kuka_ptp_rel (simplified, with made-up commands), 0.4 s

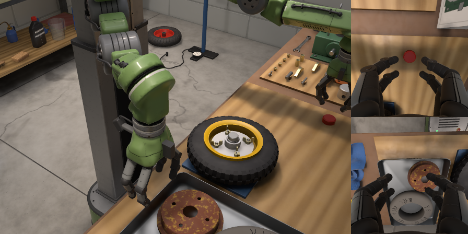R joints 38 -8 72 51 115 154 -13, 426 -465 978, 0 1 -100, 1 100 1, 72, tips 19 -44 147, 18 44 147, -18 44 147, -18 -44 147. L joints -1 26 43 25 38 -115 -142, 631 186 892, 0 0 -100, 100 -1 0, 48, tips 18 32 146, 18 -31 146, -18 -32 146, -18 31 147. Torso joints 756. Base. Camera 770 -876 1566, -45 65 -61, 82 57 0

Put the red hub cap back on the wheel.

R: PTP_REL {A1 0.00, A2 0.06, A3 -0.49, A4 0.32, A5 0.27, A6 -0.31, A7 0.27}
R: GRIP(72.3)
L: PTP_REL {A1 0.05, A2 3.26, A3 -8.34, A4 -2.20, A5 -5.16, A6 10.29, A7 -5.21}
SET_torso({t1 1.8})
